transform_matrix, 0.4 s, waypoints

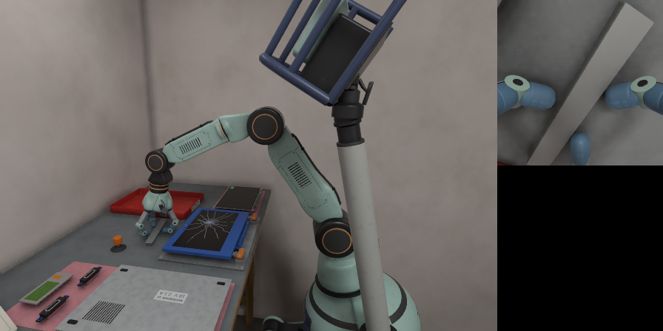R 562 8 -16, 15 2 -99, 98 16 15, 46, tips 0 -31 133, 27 15 133, -27 16 133. Base. Camera 123 760 435, 16 -95 -26, -99 -17 2
matrix: -0.159 0.976 0.148 0.562 0.987 0.158 0.019 0.008 -0.004 0.150 -0.989 -0.016; gripper: 0.046; thumb: 0.000 -0.031 0.133; index: 0.027 0.015 0.133; middle: -0.027 0.016 0.133
base: 0.000 0.000 0.000

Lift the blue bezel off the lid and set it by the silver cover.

matrix: -0.154 0.978 0.139 0.559 0.988 0.154 0.017 0.008 -0.005 0.140 -0.990 0.006; gripper: 0.045; thumb: 0.000 -0.030 0.133; index: 0.026 0.015 0.133; middle: -0.026 0.016 0.133
